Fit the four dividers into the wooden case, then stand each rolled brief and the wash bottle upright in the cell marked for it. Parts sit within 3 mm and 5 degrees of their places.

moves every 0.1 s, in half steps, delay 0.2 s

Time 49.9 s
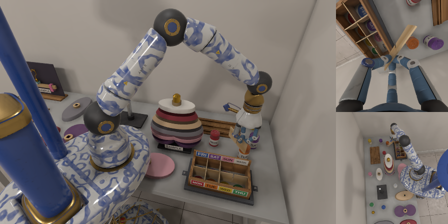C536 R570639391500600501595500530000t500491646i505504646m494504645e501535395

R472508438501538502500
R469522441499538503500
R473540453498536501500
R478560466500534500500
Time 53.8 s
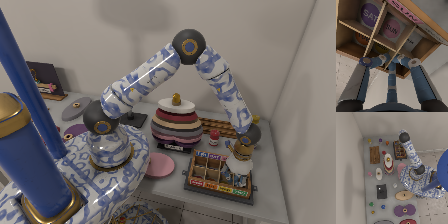C536 R562670369500600502597500476004t500487646i506505645m493505645e513546389

Ri512504503m488504504
R499496503i513504504m488504504
R501482502i513504504m487504504
R501456504499494498500i513503505m488503504
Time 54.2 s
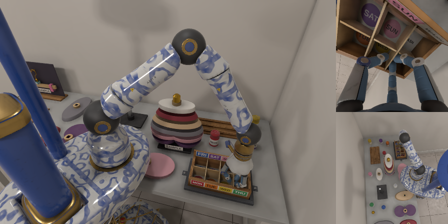C536 R562670369501600502597500476012t500483647i510508644m490508644e513546390

R506426510499482496500i509502503
R514410525498472494500i500499501m503499500
R527414541497466493500i494498499m507498499
R541434561499466492500i492498498m507498498
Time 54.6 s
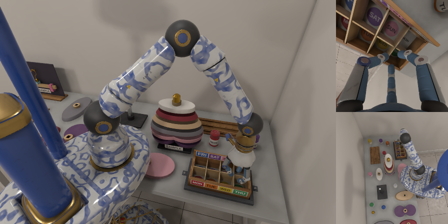C536 R563659371502600501599498484028t500483647i522511648m478511648e509541390

R551458577499466492500m505498499
R557478587499468492500i497499499
R561492590501472491500
R561498592501474491500
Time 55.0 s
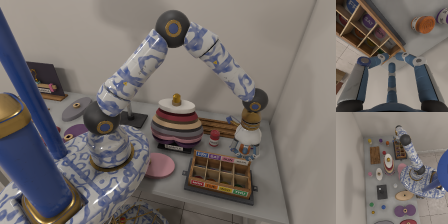C536 R572647384508600501599492508019t500483647i515509647m485509647e502535394

R561500592502472493500
R561500592503472492500
R561500590503474492500
R560500588503474490500
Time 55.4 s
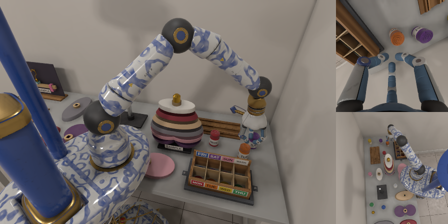C536 R585646404512599504595487528017t500483647i515508647m486508647e506541400

R559502587503474490500
R550502575503478492500
R535500553504484494500
R520500529503490497500
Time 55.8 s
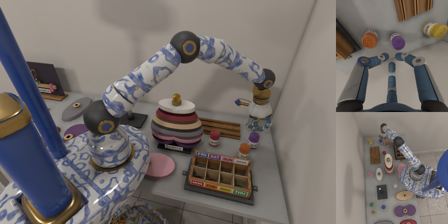C536 R597646423517598508587482545017t500483647i515508647m486508647e511551404

R508500510
R503500501
hold
hold
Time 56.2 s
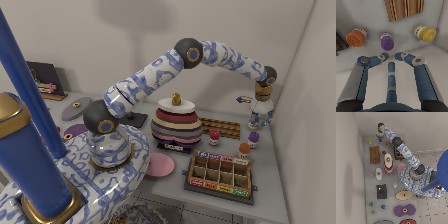C536 R600646428517598510584480550017t500483647i515508647m486508647e514557406

R500512500t500495500i504502500m495503500
R500524500t500490500i509505500m491506500
R500534500t500485500i513508500m486508500
R500536500t500485499i514508500m486508499e505518509
R500538500e505520509
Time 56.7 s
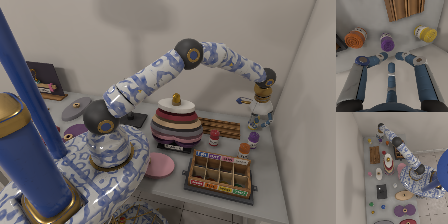C536 R600648428518598510584480550025t500479647i518510646m482510647e515558406

R500538500t500495500m494503500
R500540500
R498542501
R498540501
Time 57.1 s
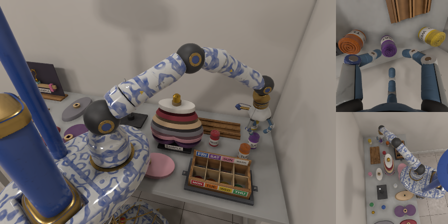C536 R600656428518598510584480550055t500464646i531518647m469518646e516562407

R500534500
R500520500
hold
R500500500
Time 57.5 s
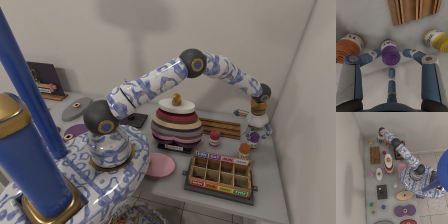C536 R600665428518598510584480550057t500464647i531518646m468518647e518566407

hold
Rt500503500i498499500m503499500
Rt500506500i496498500m505498500
hold
Rt500506500i496498500m504497500
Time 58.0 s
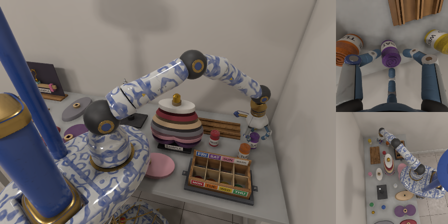C536 R600666428518598510584479550056t500464647i531518647m469518647e518567407

Rt500506500i496498500m504497500
Rt500501500i496498500m504497500
Rt500502499i499499500m501499499
Rt500508497i492495497m509495496
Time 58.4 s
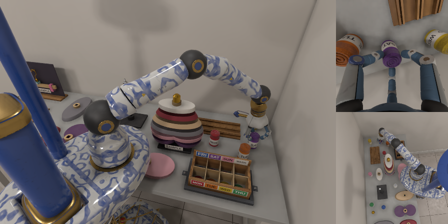C536 R600666428518598510584479550045t500471647i527516647m473516647e518567407

Rt500514495i486491494m516491493
Rt500517493i481489491m520488491
R500496500
R500482500i481490492m518488492
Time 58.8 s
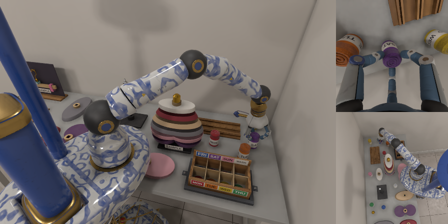C536 R600666428518598510584479550042t500472647i526515646m475516646e518567407

R499462498500496500500
R494432496500488500500
R486408491500478500500
R467402476500468500500
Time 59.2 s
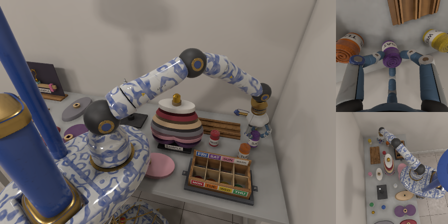C536 R600662428518598511584479551041t500473646i525515646m475515646e518565407

R451410463500464500500
R434432451501464502500
R417456440501466502500
R408480435499468503500
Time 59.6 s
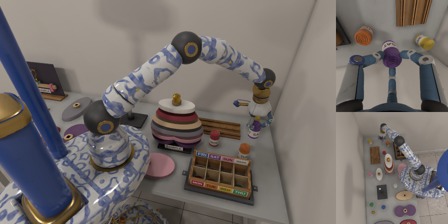C536 R594643424516598514572478566041t500473646i525515646m475515646e511548401

R405492432499470503500
R405500432499472503500e450448459
R405502432499472503500
R405502432499476503500
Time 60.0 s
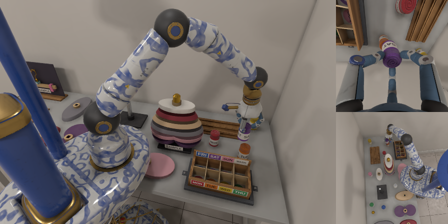C536 R577637411512598518555478581041t500473646i525515646m475515646e500533390

R407502431499478503500m517487492
R410506434499476503500
R417510440499476503500
R444512460499478503500
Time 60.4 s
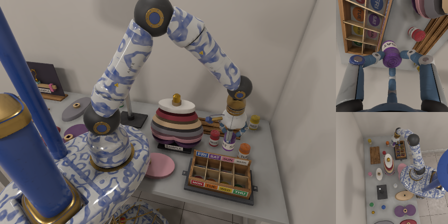C536 R557637396509598520539478589041t500473646i525515646m475515646e489523381

R473512480499484503500
R491508493499490503500
hold
R500500500500500500500
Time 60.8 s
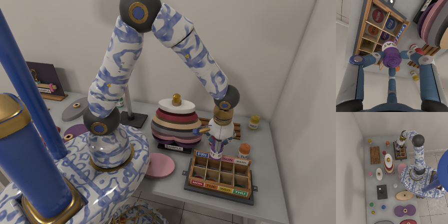C536 R545639387506598520526479594041t500473646i525515646m475515646e484520376

hold
R500502500
R499516498
R499534496498500501500
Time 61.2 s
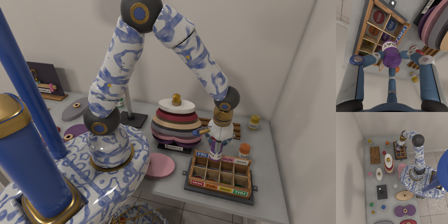C536 R545640387505598520524479595041t500473646i525515646m475515646e485520376

R499556498
R500572500
R499578498
R499576498
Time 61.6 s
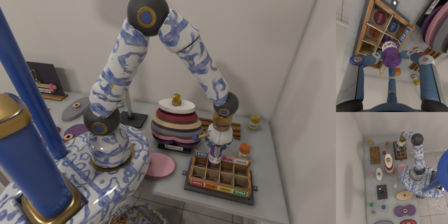C536 R545647387505598520524480595041t500473646i525515646m475515646e489523376

R498556501
R498534501
R497514499
hold
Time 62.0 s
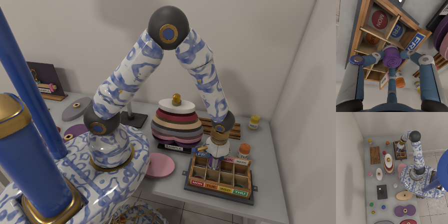C536 R545662387504598520524480595041t500473646i525515646m475515646e500530374

hold
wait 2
R503500501
R504500500
hold
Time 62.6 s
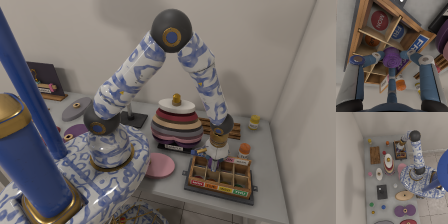C536 R545664387505598520524480595041t500473646i525515646m475515646e501531373

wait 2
Rt500508498i491494497m509494497
Rt500500501i499500500m501500500
Rt500499500i501500500m499500500
Rt500499500i501501500m499501500
Rt500498499i501501500m499501500
Rt500498500i502501500m498501500
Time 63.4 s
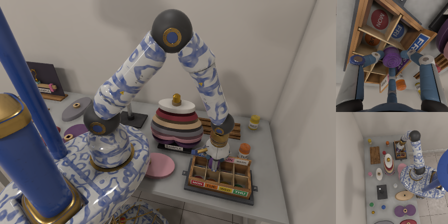C536 R545664387505598520524480595045t500471647i526516646m473516647e501532373

Rt500497499
hold
Rt500498500
Ri501500500
R500490500
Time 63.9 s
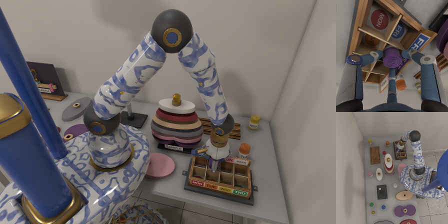C536 R545664387505598520524480595050t500468646i528517646m471517647e502532373

R500474500t500499500
R514454508500494500500
R536438520500484500500
R563442536500480500500
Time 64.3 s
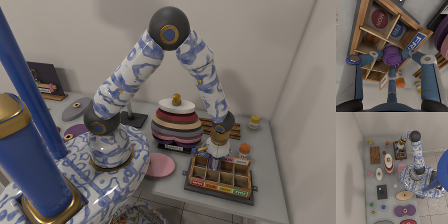C536 R545660387505598520524480595051t500466646i529517646m471517647e500530374

R584464547500482500500
R598484554502484499500
R602496559502486499500
R600504558502486499500
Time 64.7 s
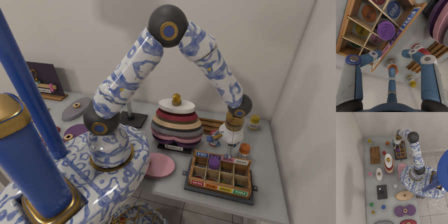C536 R559650395502598520511480597051t500466646i529517646m471517647e499530378

R597514557501484497500e558570533
R580520546501484497500
R552526529501486497500
R524520512501490497500
